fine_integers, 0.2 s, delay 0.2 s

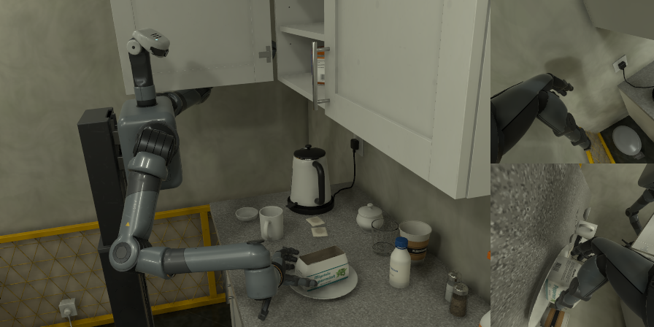R 413 -421 55, 89 20 -41, -22 97 -1, 93, tips 16 -8 123, 29 102 124, 6 102 125, -17 102 121. L 599 418 471, 0 0 -100, -100 0 0, 96, tips 17 13 122, 29 -106 124, 6 -107 125, -18 -107 121. Camera 112 -1412 783, 16 92 -36, 98 -19 -7
41317,-42145,5535,-2283,19840,1394,9349,1647,-783,12316,2870,10248,12440,560,10184,12496,-1750,10154,12105,59878,41836,47057,22209,-22211,-10,9600,1684,1261,12197,2905,-10594,12350,560,-10686,12460,-1800,-10704,12098

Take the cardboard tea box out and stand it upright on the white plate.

36770,-43156,9429,-2280,19822,1399,9600,1659,-1283,12165,2897,10581,12357,560,10700,12475,-1750,10654,12105,59822,41875,47069,22211,-22213,-3,9600,1684,1261,12197,2905,-10594,12350,560,-10686,12460,-1799,-10704,12098
